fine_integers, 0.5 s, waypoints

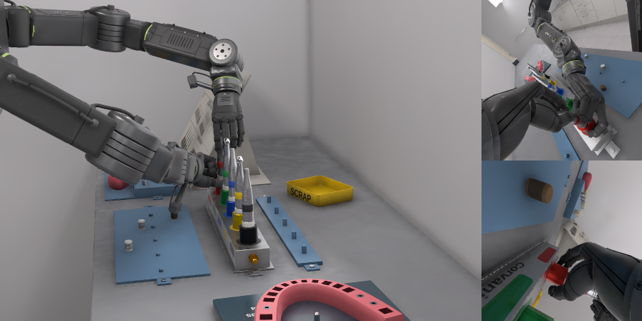R 541 164 54, 88 25 -41, -28 96 0, 35, tips 12 16 105, 20 63 105, 5 63 105, -8 34 56, -18 33 50. L 541 165 132, 1 1 -100, 19 98 1, 3, tips 22 -32 103, 18 -51 107, 3 -45 104, -10 -42 102, -23 -43 92. Base. Camera 329 -1433 514, 15 96 -25, 99 -16 -3
54068,16408,5444,-2816,19771,1809,3462,1229,1604,10489,2009,6327,10544,489,6325,10529,-815,3381,5576,-1750,3323,5006,54097,16499,13165,2976,31229,115,285,2239,-3240,10314,1785,-5085,10657,304,-4486,10403,-1029,-4170,10219,-2343,-4333,9182,0,0,0

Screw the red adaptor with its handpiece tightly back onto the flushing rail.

54080,16379,5504,-3892,19650,2488,1135,1235,2433,10490,1970,5862,10511,537,5791,10531,-816,3382,5576,-1731,3324,5020,53988,16365,13331,10105,29737,-38,0,1610,-4787,9679,1694,-3505,10050,409,-4284,10339,-1001,-4138,10207,-2337,-4329,9182,4,12,1
